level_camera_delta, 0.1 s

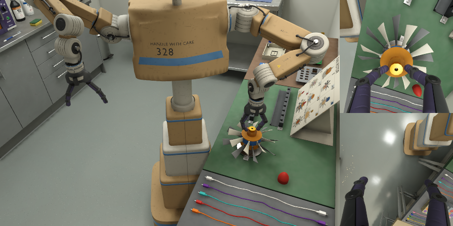R -379 642 885, 0 100 0, 100 0 2, 126, tips 0 -74 146, 0 74 147. L 308 894 946, 0 100 0, 100 0 0, 35, tips 0 26 146, 0 -25 147. Base. Camera 1809, -5 63 77, 100 8 0

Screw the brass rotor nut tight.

R500500500 L500500500500446500501t500500500i500500500 B500500500
